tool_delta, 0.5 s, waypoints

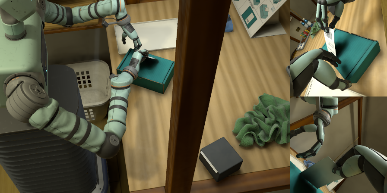R -17 1129 1089, 47 54 70, 22 -84 50, 0, tips 11 35 104, 15 42 105, 3 43 105. L -83 1171 1195, -11 99 8, -82 -14 55, 48, tips 13 -9 104, 18 -70 106, 4 -70 105. Base. Camera 2082, -1 79 61, 100 1 0

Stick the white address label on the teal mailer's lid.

R500501501t503518492i502488495m501495498 L500500500500500500499t500500500i500500500m500500500 B500500500
